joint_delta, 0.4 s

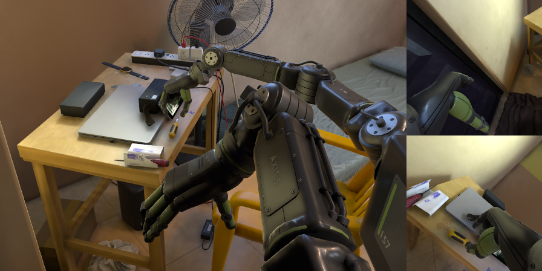R joints 55 80 -48 55 97 -53 -24, 480 -687 72, 10 0 -100, 98 -16 10, 23, tips 15 21 124, 15 73 125, 6 43 74, -10 40 66, -21 39 60. L joints 119 16 -84 105 83 -95 88, 426 -18 275, 0 0 -100, -100 0 0, 96, tips 15 12 123, 21 -106 124, 4 -106 125, -13 -107 122, -28 -104 102. Torso joints 241. Camera 425 415 721, -3 -83 -56, -100 2 2

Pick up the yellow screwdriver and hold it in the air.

R496497422470571565461500t500499500i499500500m500500500r500500500l500500500 L501500501498501499498500 T499
